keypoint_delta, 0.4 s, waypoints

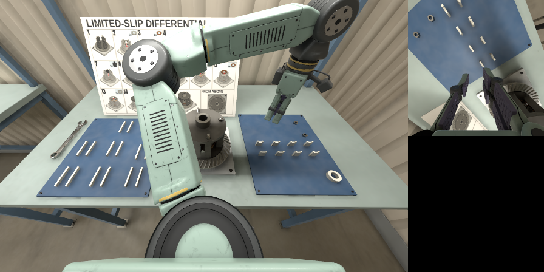R 238 301 350, -1 100 -1, -57 -1 -82, 28. Base. Head 0 50. Camera 458, 0 77 64, 100 0 0

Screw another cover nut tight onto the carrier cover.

R608548518473500510529501493
